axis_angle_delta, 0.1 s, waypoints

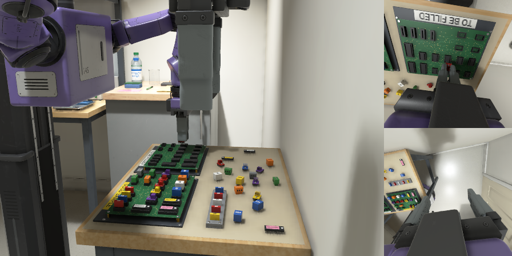R 519 -632 307, 0 0 -100, 0 -100 0, 94. L 385 25 70, 0 0 -100, 6 100 0, 9. Base. Camera 560 -996 357, -14 96 -24, 99 14 -1

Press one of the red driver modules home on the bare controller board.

right position: 0.0 0.1 -0.1
left position: -0.6 -0.3 -1.8; rotation: -0.05 0.07 1.00 3.0; gripper: 0.0
base: 0.0 0.0 0.0
